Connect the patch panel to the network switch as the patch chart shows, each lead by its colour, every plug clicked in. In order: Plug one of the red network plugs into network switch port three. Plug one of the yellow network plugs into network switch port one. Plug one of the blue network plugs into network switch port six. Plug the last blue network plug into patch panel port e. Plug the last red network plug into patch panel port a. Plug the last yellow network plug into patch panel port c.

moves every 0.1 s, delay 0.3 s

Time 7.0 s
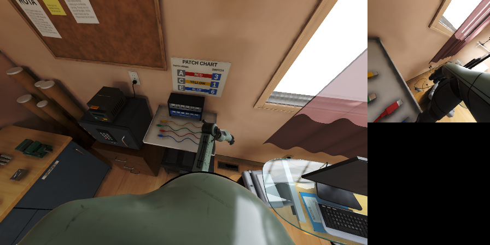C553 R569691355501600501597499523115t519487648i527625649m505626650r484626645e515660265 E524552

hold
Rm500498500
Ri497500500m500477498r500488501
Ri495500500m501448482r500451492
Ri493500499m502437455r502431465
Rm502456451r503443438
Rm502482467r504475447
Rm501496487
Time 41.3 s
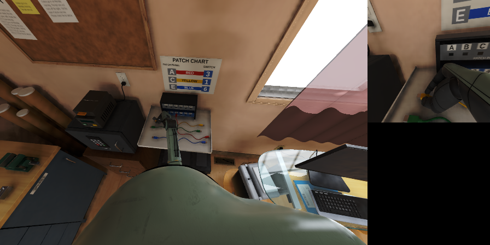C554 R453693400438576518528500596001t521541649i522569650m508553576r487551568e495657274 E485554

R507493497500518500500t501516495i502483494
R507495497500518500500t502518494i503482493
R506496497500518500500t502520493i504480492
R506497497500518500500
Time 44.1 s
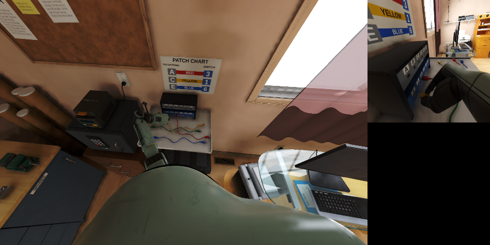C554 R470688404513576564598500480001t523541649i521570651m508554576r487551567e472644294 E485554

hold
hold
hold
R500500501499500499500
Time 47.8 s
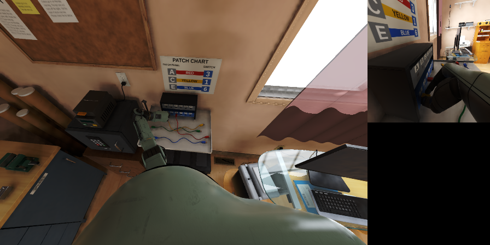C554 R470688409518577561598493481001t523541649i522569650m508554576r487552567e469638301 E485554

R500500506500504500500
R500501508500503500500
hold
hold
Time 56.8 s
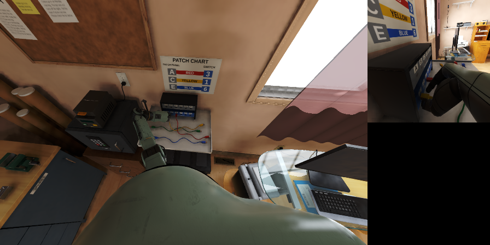C554 R470687408519577561597493478008t520536648i521576650m508550588r487548579e469638302 E485554

R500491485500488500500t500496500i499503500m500501501
R501495485499484500500t500495500i499504500
R501497486499483501500i499504500
R501500487500482501500
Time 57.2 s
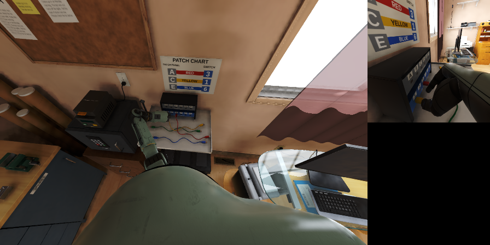C554 R470681402514577562599493486009t520536648i521576650m508552589r487548580e472644294 E485554

R500501487500482500500
R500502485500482500500
R500503484500482501500
R501504484500482501500t500500501
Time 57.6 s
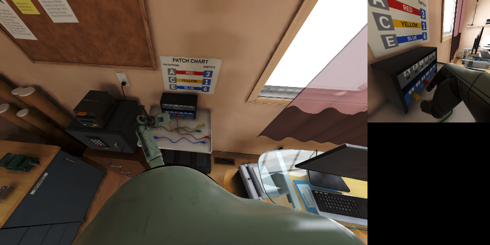C554 R469680396496578562599494513016t520532648i520581650m508552590r487548580e480653280 E485554

R501505483499482501500
R500505483499483501500
R499505483500482501500
R499506482500482501500
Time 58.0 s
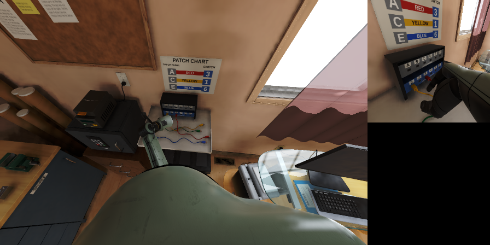C554 R468681389478579558591495540016t520531649i520581650m508552590r487548580e489659266 E485554

R500506481500482501500
R500506481499482501500
R499506482499483501500
R499507482499483501500
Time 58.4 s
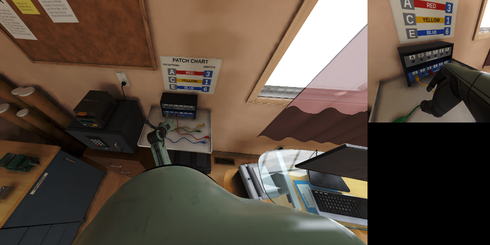C554 R467684381463579549577497564016t520532649i520581650m508552590r487548580e496662254 E485554

R499507482499482501500
R499506482500482501500
R499506482500483501500
R499506484499484500500
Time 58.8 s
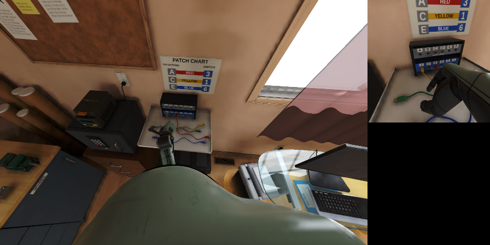C554 R466687372450579535557499582016t520532649i520581650m508552590r487548580e499663244 E485554

R499505487499487500500
R499503491500491501500
R499502494500494501500
R500502496499496500500
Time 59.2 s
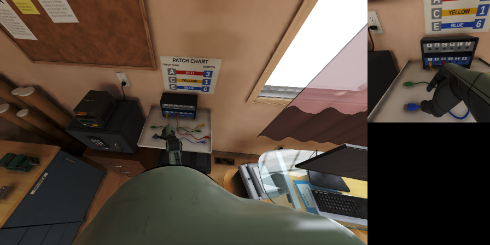C554 R465689364443579521534499594016t520532649i520581650m508552590r487548580e500662238 E485554

hold
R500500500500499500500
hold
hold
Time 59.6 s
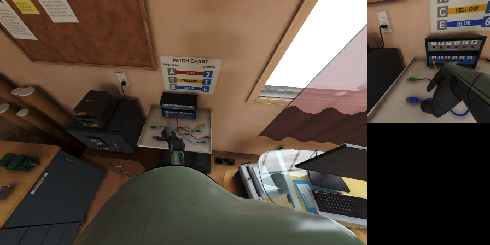C554 R465690361440579516526500597016t520532649i520581650m508552590r487548580e500662237 E485554

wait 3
R496502501
R491504502
R484507503
R479510505
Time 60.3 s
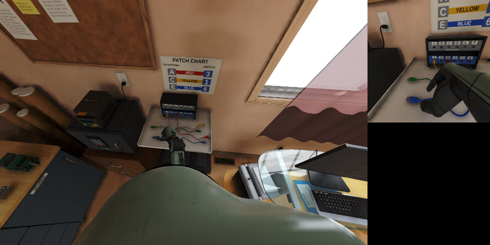C554 R465690361440579516525500597016t520532649i520581650m508552590r487548580e500662237 E485554

R479511505
R483511504t500503500i500499500
R491511502t500503499
R498510501t500509498i501493499m500500498r500500498
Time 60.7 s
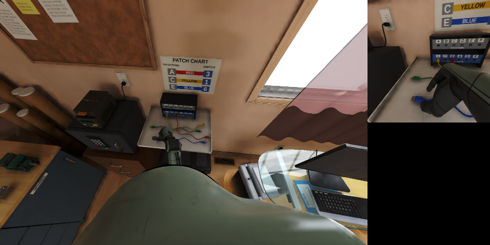C554 R458693363440579515525500597016t520532649i520581650m508552590r487548580e500662239 E485554

R500507500t500501500i500498500m499500500r500501500
R500505500t500503499i500497499m499500500r500500499
Rt500509498i501491498m500500497r500500497
Rt499496501i500501501m500500501r500500501
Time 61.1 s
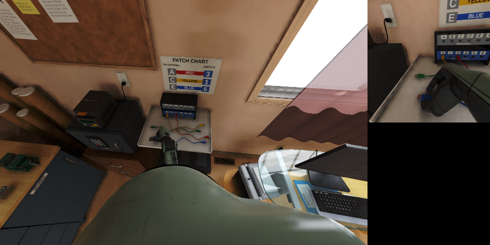C554 R453698364440579515525500597010t520536648i521578650m508552589r487548579e500663240 E485554

R500502500t498493502r500500502
Rt497491502i499505501
Rt498497501i499500500
Rt498503500i500496500
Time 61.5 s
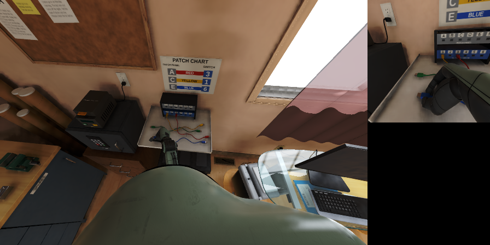C554 R453699364440579516525500597003t521541647i521573649m508552587r487549577e500663241 E485554

hold
Rt498504500i500495500
Rt498504500i501495500
Rt498504500i501495500
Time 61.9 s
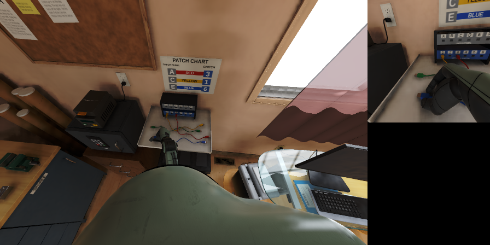C554 R453699364440579516525500597006t521538649i521575650m507552590r487549580e500663241 E485554

Rt498503499i500497499
Rt499510497i501490497m500500497r500500498
Rt500517494i503484494m501500496r500500496
Rt500520493i503483493
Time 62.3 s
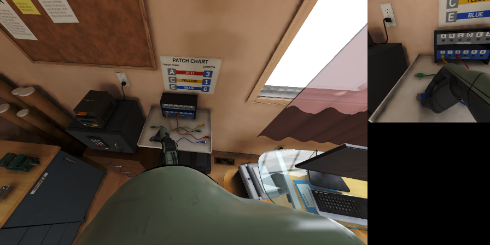C554 R453699364440579516525500597003t522539649i522571651m507552590r487549580e500663241 E485554

Rt500520493i503482493m500500496r500500496
Rm500500496r500500497
Rm500500496r500500497
Rm500500496r500501497
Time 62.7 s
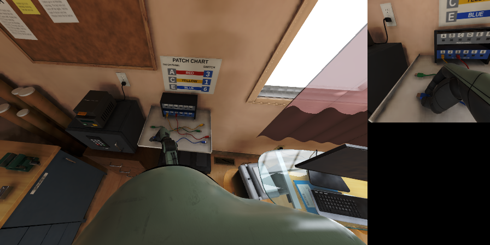C554 R453699364440579515525500597001t522541648i522569650m508552586r487549576e500663241 E485554

hold
R500501501m500500496r500501497
R500497501
R501490501500501500500m500501497r500501497
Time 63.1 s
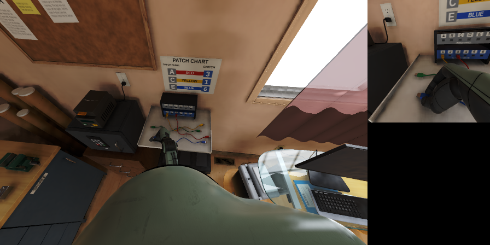C554 R453699364440579516525500597001t522541648i522569650m508553581r487549572e500663241 E485554

R504480501500503500500t500513496i502487496m500501498
R508475503500505500500t499509498i501492498m500501498r500501498
R517481506500510500500r500501499
R524488509500514500500t500511497i502489496
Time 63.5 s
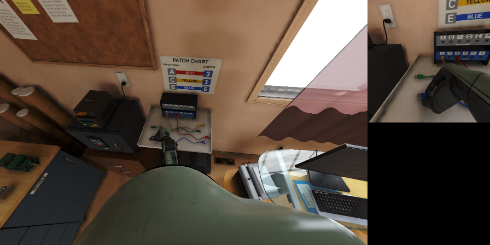C554 R454696364440579516527500596001t521541648i521570650m508553577r486551568e500663240 E485554

R528493511500516499500t501510497i502490497
R530495513500518499500t501512496i502488496
R530496513501519500500t501514496i502486496
R530496512501519499500t501515495i502484494
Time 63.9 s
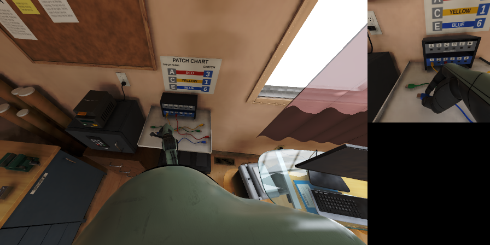C554 R462688367444579526543500590002t520541649i521570650m508554575r486552567e500663240 E485554

R530496512500518499500t502517494i503482493
R529496513500518499500t502519494i503481493
R529497513500519499500
R529497513500519499500
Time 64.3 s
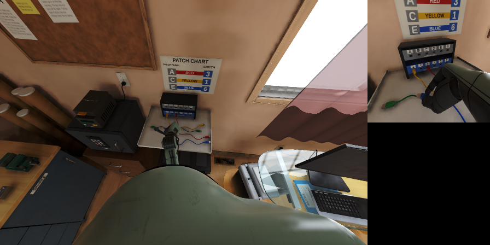C554 R476686373454579541566500575001t520541649i521570650m508554575r486552567e500663241 E485554

R528496513500519499500
R527497512500519499500
R526497512500519499500
R525497511500518499500
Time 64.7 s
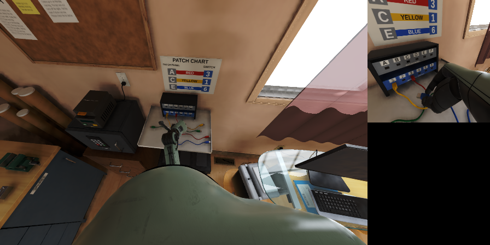C554 R490684379467579552584499554001t521542649i521570650m508554575r486552567e499662247 E485554

R523497511500518499500
R521497511500519499500
R518497509500519499500
R517498508500519499500
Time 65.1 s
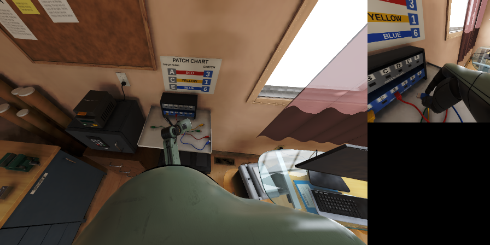C554 R502683385484579560596499528001t521542649i521570650m508554575r486552567e498662255 E485554

R515499509500518500500
R513502511500517500500
R511509514499513499500
R508514516499508499500t503517494i503483494
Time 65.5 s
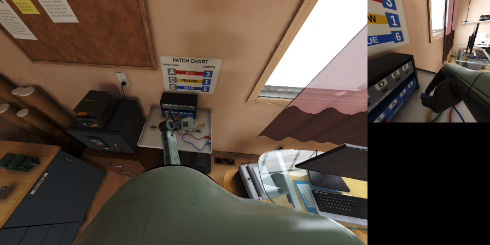C554 R512682389502578562600498499001t521542649i521570650m508554575r486552567e495660266 E485554

R505513515500504500500t503515495i503485495
R502510511t503517494i503483494
R501505507t502519494i503481493
R500501504t501516495i502484494
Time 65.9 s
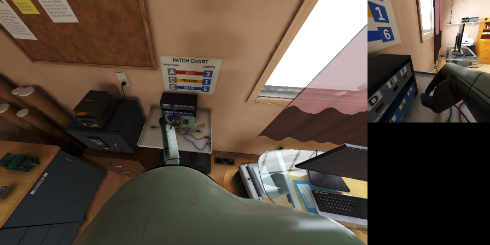C554 R517686395513578561598498482001t521542649i521570650m508554575r486552567e493656277 E485554

R500499503500500500500t500510497i501489497
Rt500508497i501491497
R500500500
hold
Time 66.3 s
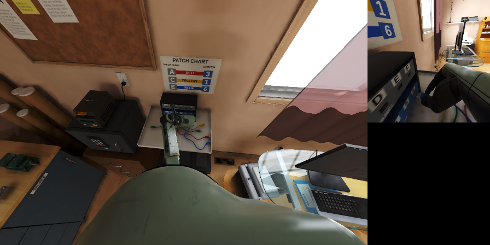C554 R517688398513578561598498482001t522542649i521570650m508554575r486552567e493655281 E485554

hold
hold
hold
hold
R500499502499500499500
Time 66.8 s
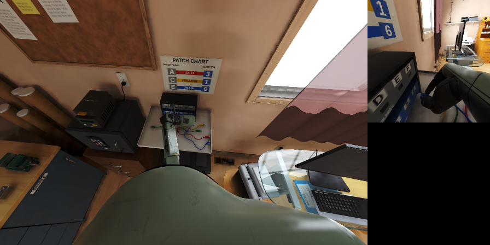C554 R517688398513578561598498482002t522541648i521570650m508554575r486552567e493655281 E485554

R500499504498501498500
R501500506499501498500
R501501507
R501500506
R501499504
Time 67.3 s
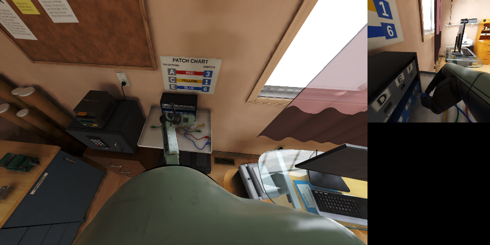C554 R517688400515579559598496481002t522541648i521570650m508554575r486552567e493654283 E485554

R500499503t501510498
Rt502512497i502489496
Rt502514496i502487495
Rt502515495i502485495
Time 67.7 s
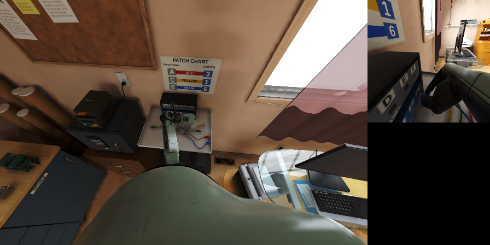C554 R518688402515579559598495481002t521541648i521570650m508554575r486552567e492653286 E485554

Rt503518494i503482494
R500501502500501500500t503518494i503481493
R499501503500503500500
R499501505500504500500
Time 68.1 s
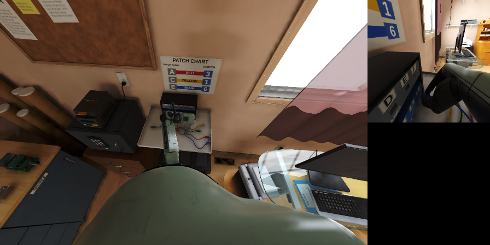C554 R518688402515579559598495481001t521542648i521570650m508554575r486552567e492653286 E485554

R499501506500504500500
R499501508500504500500
R500501510
R501501511500501500500
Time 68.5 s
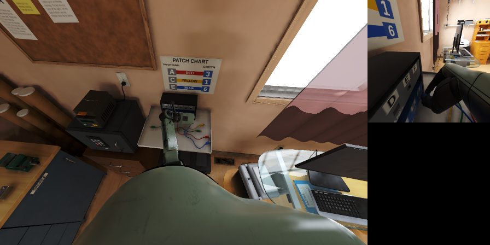C554 R517688403518579559597495476001t521542648i521570650m508554575r486552567e492652288 E485554

R501502510
hold
hold
Rt506518494
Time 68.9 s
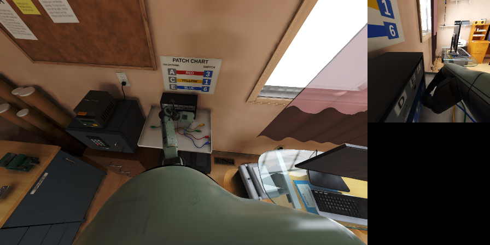C554 R518688405520579558596495473001t519542648i521570650m508554575r486552567e491649292 E485554

hold
R500501502500499500500
R500501499500498500500
R500500497500497500500
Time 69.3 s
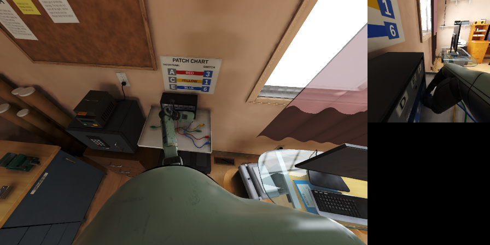C554 R518688406520579558596495473000t519543648i521570650m508554575r486552567e491649293 E485554

R500500496500497500500
R500500496
hold
R500499497500500500500
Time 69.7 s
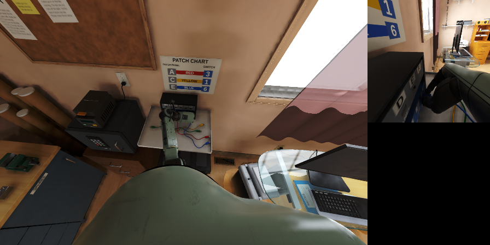C554 R517688404518579558597495477001t521542648i521570650m508554575r486552567e491650290 E485554

hold
R500500498t503514496i502486495
R500500499t501505499i501495499
R500500500t500499500i500501500
hold
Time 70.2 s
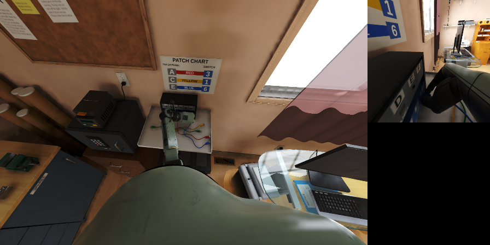C554 R517688404517579559597495478001t522542648i521570650m508554575r486552567e491651289 E485554

Ri500501500
Rt500499500
Rt500497500i499503500
Rt500496499i499504499
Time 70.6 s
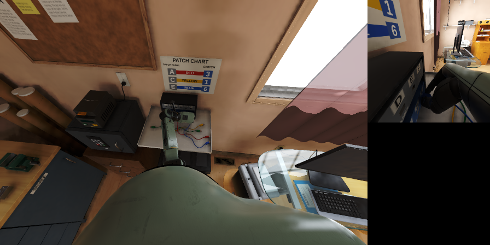C554 R517688404518579559597495478004t522540649i521572650m508554575r486552567e492651290 E485554

Rt500497500m500500501r500499501
Rt499499500i500502500m500499506r500498506
Rm500497507
Rt499500500m500500506r500499507
Rt499500500m500500504r500499506
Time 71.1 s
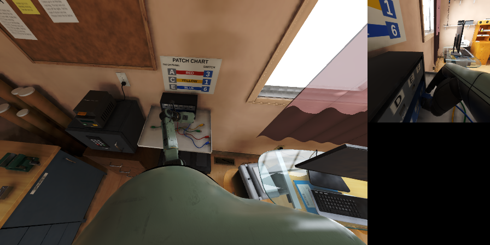C554 R517688404518579558597495477009t521536648i521576650m508554575r486551567e491651290 E485554

Rr500499506
Rm500500503
R500499500
R500495497m500500503
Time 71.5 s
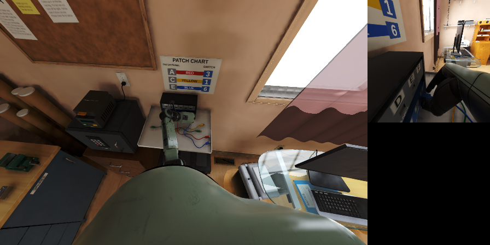C554 R517688404518579558597495477009t520536648i521577650m508552583r487549576e491651290 E485554

R500490493m500500503
R499485488500499500500
R499482485499498499500t499498500i499502500m499500502
R502485484497495496500t499496500i499504500
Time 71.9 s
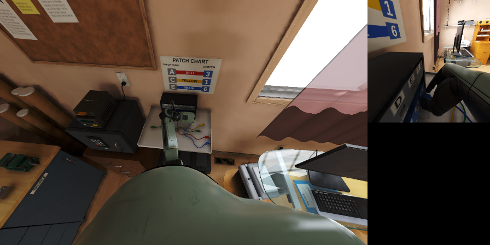C554 R518687404518579558597495477009t520536648i521577650m508552586r487548579e492651289 E485554

R504490484494491493500
R506495484493489491500
R507499484492488490500t500499500
R507501484492487490500
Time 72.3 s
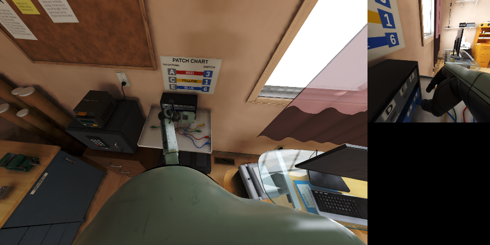C554 R518680398517580557598492482012t519534648i520578650m508552589r487548580e492654284 E485554

R507500484492487490500
R507500484492487490500
R507500485493487490500
R506500485493487490500
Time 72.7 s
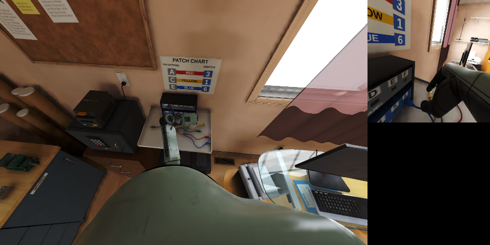C554 R520679390519584551597477502015t519532648i520580650m508552589r487548580e494658274 E485554

R506500485492487490500
R507501485492487490500
R507502485492487490500
R506502485492487490500
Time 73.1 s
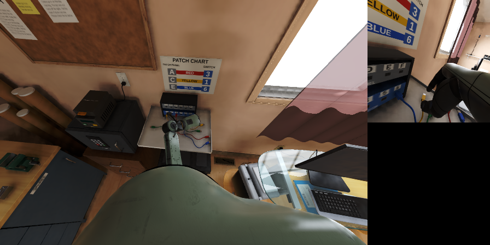C554 R523679383522587544590464526015t519532648i520580650m508552589r487548580e497660263 E485554

R506501486492487490500
R507501487492487491500
R507502487493487491500
R507503487493487490500
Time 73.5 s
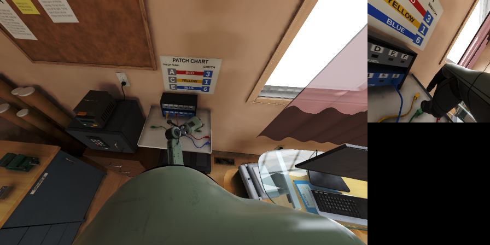C554 R526680376528589537576456548015t519532648i520580650m508552589r487548580e499662253 E485554

R506502487492487490500
R506502488492487490500
R507504489492487490500
R507504489492487490500
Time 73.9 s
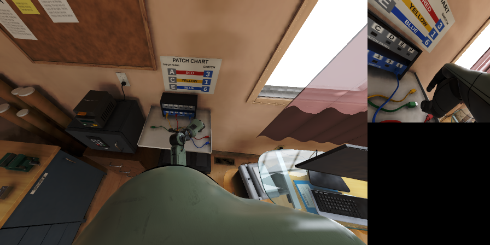C554 R530681370534588532557453568015t519532648i520580650m508552589r487548580e500663244 E485554

R507504489492487490500
R507503490492487491500
R507504490492487491500
R507504490492487490500
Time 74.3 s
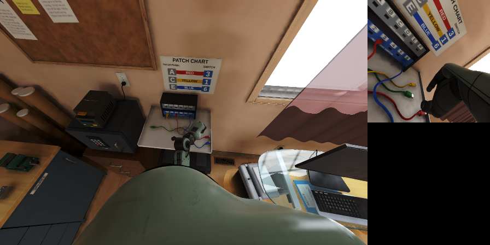C554 R533682364541587528534456583015t519532648i520580650m508552589r487548580e499662236 E485554

R507505491492487490500
R507505492492487490500
R507505491492487490500
R507505491492487490500
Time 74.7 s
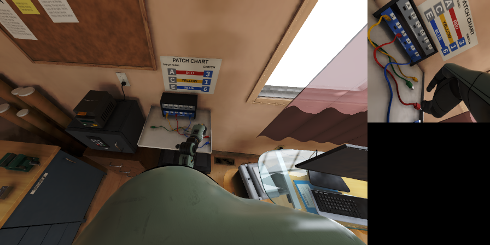C554 R536683359548583527510464593015t519532648i520580650m508552589r487548580e498662231 E485554

R507505491492487490500
R507505491491487490500
R507505491491487491500
R507505492493489492500
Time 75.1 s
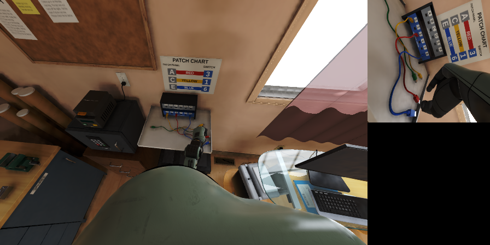C554 R540685356555579527486477596015t519532648i520580650m508552589r487548580e496662229 E485554

R506504493494491493500
R504503495495493494500
R502502497497495496500
R502501498498497498500
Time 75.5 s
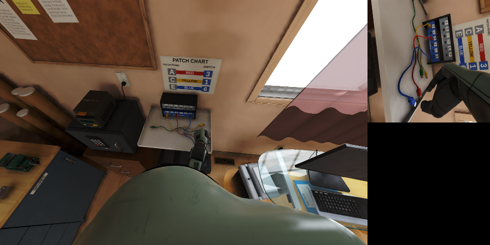C554 R543687352561574529465492593015t519532648i520580650m508552589r487548580e495661228 E485554

hold
hold
R500501500
hold
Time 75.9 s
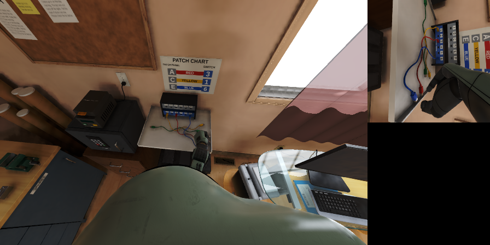C554 R544688350563571531457500590015t519532648i520580650m508552589r487548580e494661228 E485554

hold
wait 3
R501504500
R502510500
R502516501
